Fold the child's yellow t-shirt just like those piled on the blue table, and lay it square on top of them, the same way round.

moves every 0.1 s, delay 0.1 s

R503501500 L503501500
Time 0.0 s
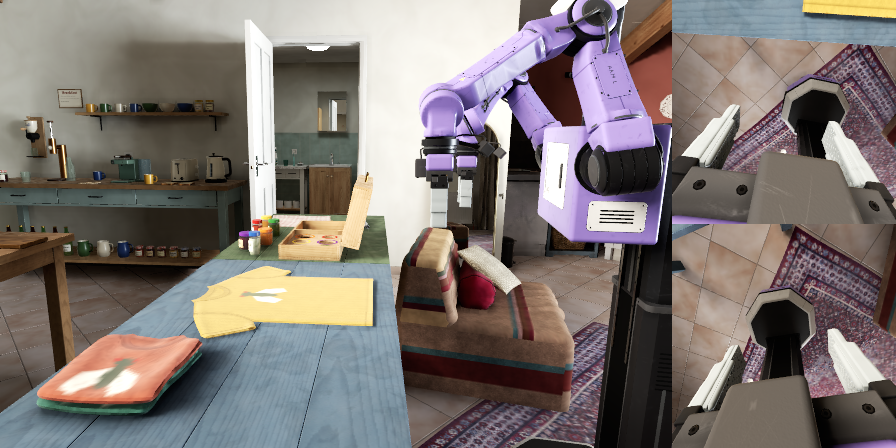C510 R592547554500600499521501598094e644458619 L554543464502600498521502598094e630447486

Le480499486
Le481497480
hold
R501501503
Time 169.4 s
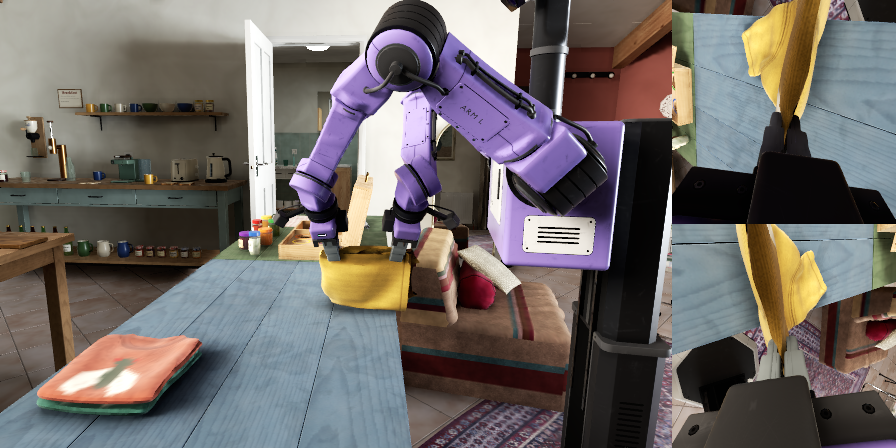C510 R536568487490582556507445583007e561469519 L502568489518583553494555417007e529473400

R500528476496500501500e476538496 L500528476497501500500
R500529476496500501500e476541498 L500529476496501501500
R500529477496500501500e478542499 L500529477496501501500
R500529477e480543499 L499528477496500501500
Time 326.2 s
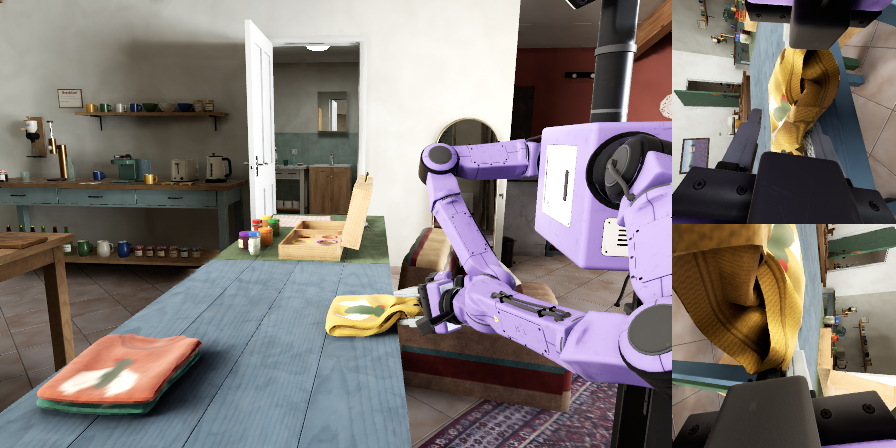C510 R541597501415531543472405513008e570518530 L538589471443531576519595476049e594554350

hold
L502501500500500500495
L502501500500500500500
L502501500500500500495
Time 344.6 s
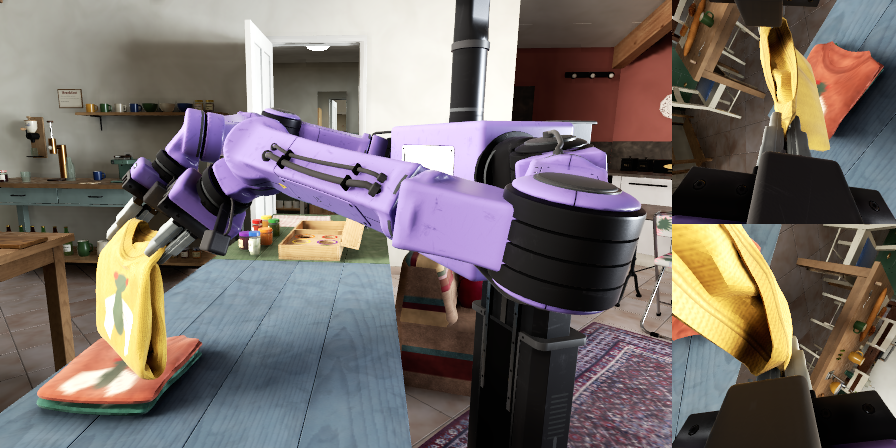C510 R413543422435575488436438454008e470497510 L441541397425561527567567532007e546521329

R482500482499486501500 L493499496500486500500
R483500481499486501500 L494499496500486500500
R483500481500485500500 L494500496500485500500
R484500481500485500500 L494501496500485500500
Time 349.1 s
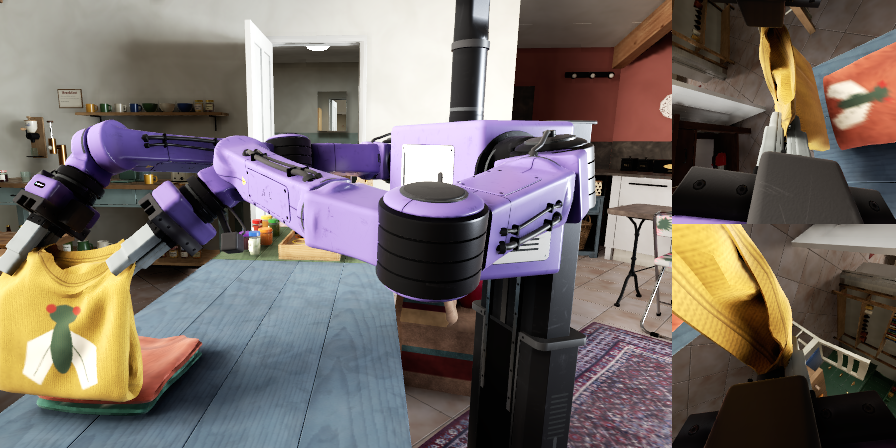C510 R392548392459575448482437424008e479512475 L429546391426561471529567568007e524524344

R504508509 L504508510499499500500e496510506
R504509509498499500500 L504509510498499500500e496512507
R504510510498499500500 L504509511e495511508
R504510510498499500500 L504510511497499500500e495513509
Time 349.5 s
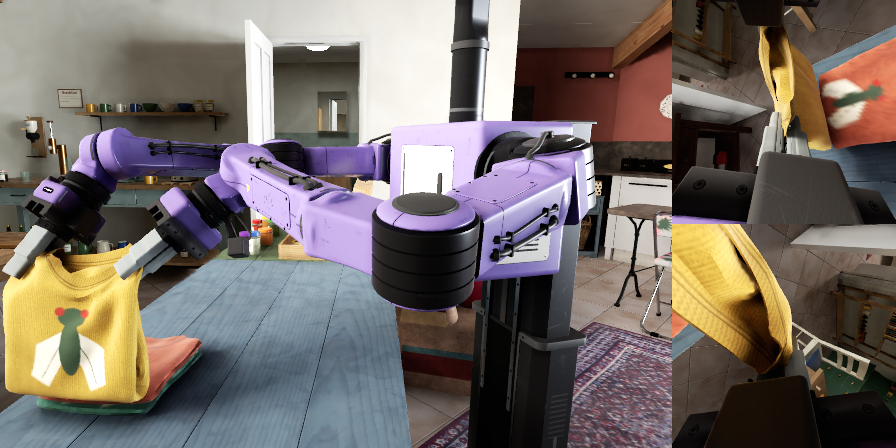C510 R393551395459574446483436425008e474515484 L431549394426560470529569567007e523527346

R503510512498499500500 L503510512e494511510
R503510513497499500500 L503510514497499501500e493510511
R503510514497499500500 L503510515497499501500e493511512
R503510515496499500500 L503510516496499501500e493512513
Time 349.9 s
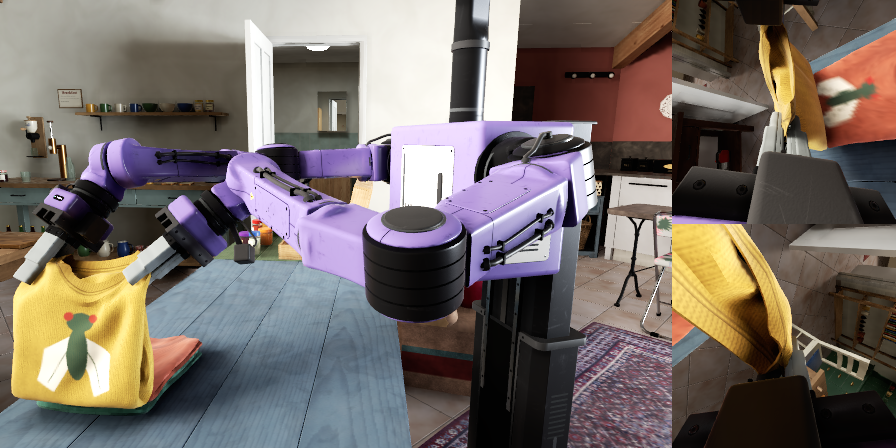C510 R394554398460573444483434427008e471517492 L432552398426559468528570565007e522531348

R503510516496499500500 L502510516496499500500e492510514
R503510517496499500500 L502510517496500500500e492511515
R503511517496499500500 L502511518496500500500e493514516
R502511517495500501500 L503512518495500501500
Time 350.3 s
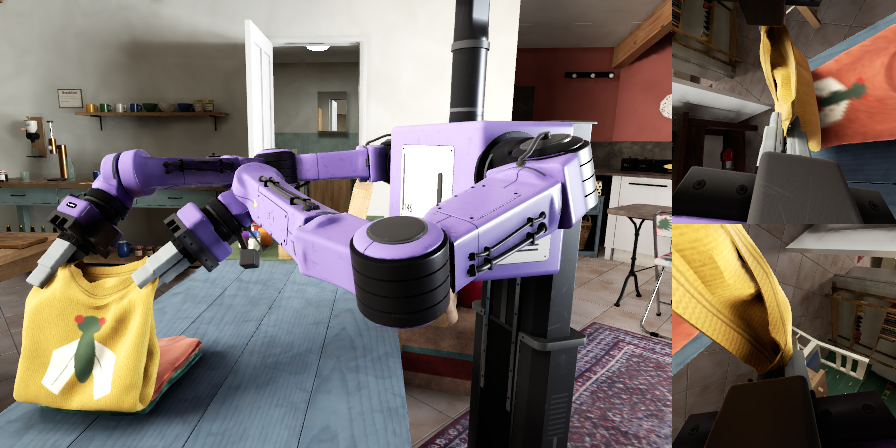C510 R395557403460570441483431429008e469520500 L432555403426558465528573563007e519534352

R502512517495500501500 L503513517495500501500
R502513516495500501500 L502513517494500501500
R502513516494500500500 L502514517495500501500
R501513516494499500500 L501514517494500501500
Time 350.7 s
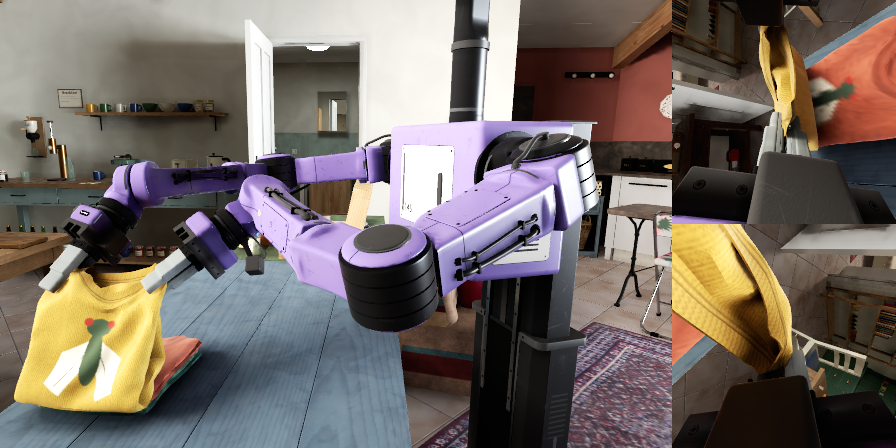C510 R395560408459567438484428433008e468522509 L433559408426555462527577558007e517537357

R501514517494500500500 L501514517494500501500
R501513516494500501500 L502515516494500500500
R502515516494500501500 L502514517494500500500
R502515516494500501500 L502515516494500500500
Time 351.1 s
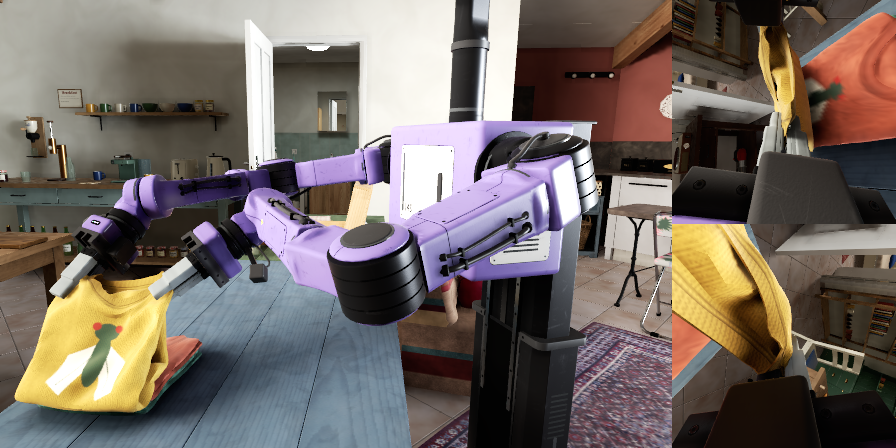C510 R396565413459563434484424438008e469526516 L433564413426553458527580554007e515537362

R501515516494499501500 L501515516494500501500
R501515515493500501500e505517518 L501516516494500501500
R501515515493500500500 L501516515494500501500
R501516515493500500500 L501516515494500501500
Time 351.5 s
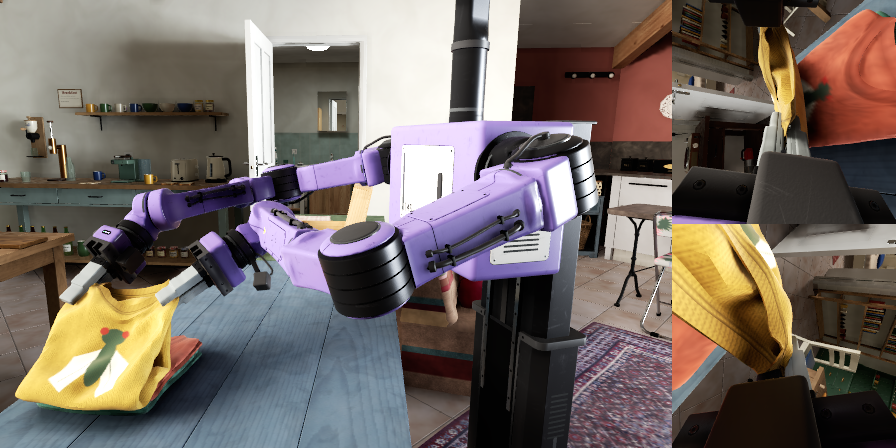C510 R396569418459558429485419443008e470530522 L433568418426549455526584548007e512538367

R501515514494500501500 L501515515494500501500
R501515514494500501500 L501515514494500500500
R501515514494500501500 L501515514494500500500
R501515514494500500500 L501515513494500500500
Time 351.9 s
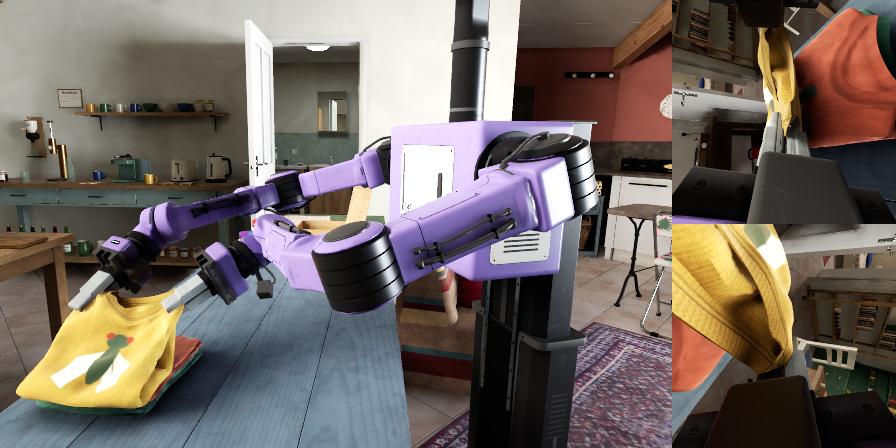C510 R396574422459553426485416448008e471534527 L433573422425546452526587543007e510539372

R501514513494500501500 L501515513494500501500
R500513512494500501500 L501514513494500501500
R500514512494500501500 L502514513495500501500
R500513511494500500500 L501513512495500500500
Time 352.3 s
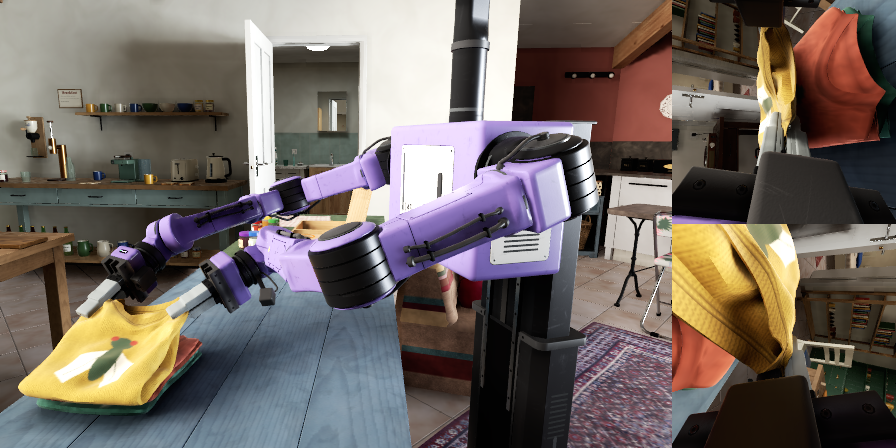C510 R397579426459548423486413453008e474538531 L433578426425543449525589537007e509540378

R500513511495500500500 L501513511495500500500
R501512510495500500500 L501513510495500500500
R501511510495500501500 L501512510495500501500
R501511509495500501500 L501512509495500501500
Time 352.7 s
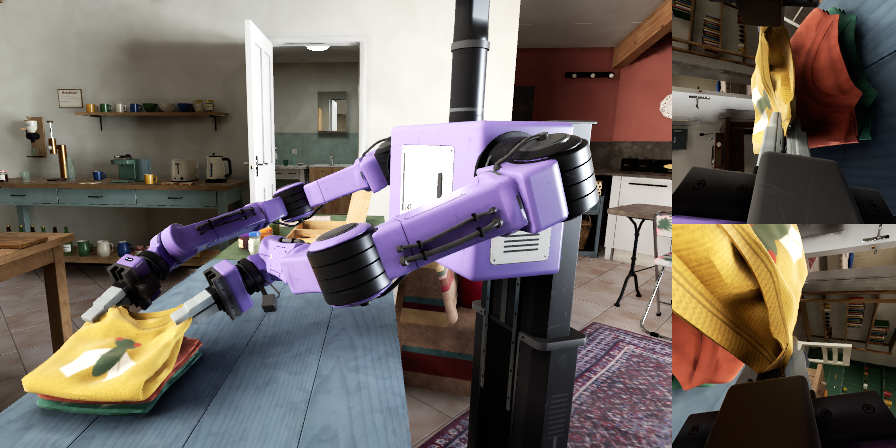C510 R397583429459544420485410458008e476543533 L434582429425540447525591533007e508541384

R501511508495500501500 L501511508496500501500
R501510507496500501500 L501510507496500500500
R501509506496500501500 L501510506496500500500
R500508505496500501500 L501509506496501500500
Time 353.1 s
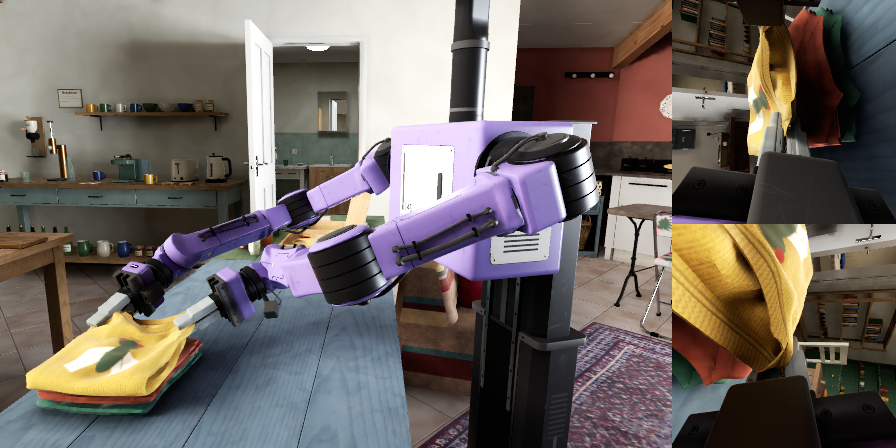C510 R397586432458540418486408462008e479547534 L434585432425537445524593529007e508543388

R500508505496500500500 L501508505
R500506504
L500503502499500500500
hold
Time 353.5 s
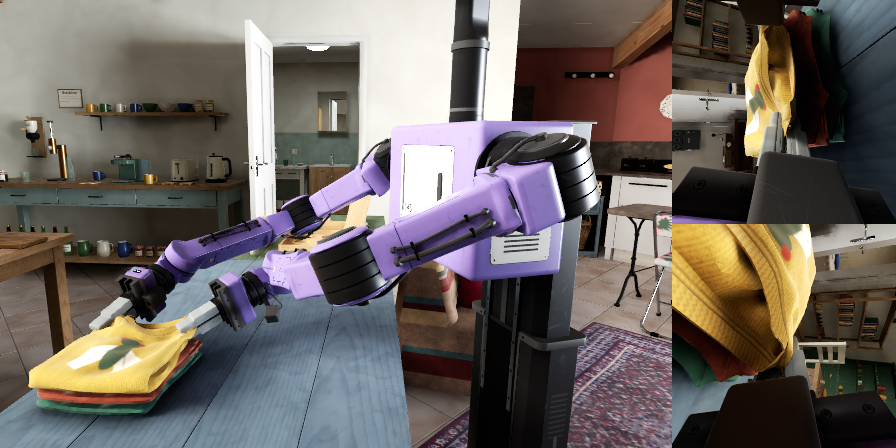C510 R397588433458537417486407466008e481551534 L434588433425535444525593526007e508544391

hold
hold
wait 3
R499499498
hold
